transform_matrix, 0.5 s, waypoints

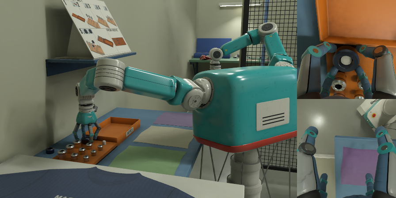R 433 -213 142, 0 0 -100, 0 100 0, 126, tips 0 -73 123, 72 0 123, 0 72 123, -72 0 123. L 370 567 36, 8 -1 -100, -1 -100 1, 54, tips 0 33 123, 34 0 123, 0 -34 123, -34 0 123. Base. Camera -841 983 488, 84 -50 -22, -51 -86 -1
right matrix: -1.000 0.000 -0.002 0.433 0.000 1.000 -0.001 -0.213 0.002 -0.001 -1.000 0.142; gripper: 0.126; thumb: 0.000 -0.073 0.123; index: 0.072 0.000 0.123; middle: 0.000 0.072 0.123; ring: -0.072 0.000 0.123
left matrix: 0.996 -0.008 0.084 0.370 -0.007 -1.000 -0.014 0.567 0.084 0.014 -0.996 0.036; gripper: 0.054; thumb: 0.000 0.033 0.123; index: 0.034 0.000 0.123; middle: 0.000 -0.034 0.123; ring: -0.034 0.000 0.123
base: 0.000 0.000 0.000

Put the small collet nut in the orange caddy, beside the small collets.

right matrix: -1.000 0.000 -0.001 0.434 0.000 1.000 0.000 -0.213 0.001 0.000 -1.000 0.142
left matrix: 0.996 -0.007 0.084 0.370 -0.006 -1.000 -0.013 0.570 0.084 0.013 -0.996 0.059; gripper: 0.055; thumb: 0.000 0.034 0.124; index: 0.033 0.000 0.123
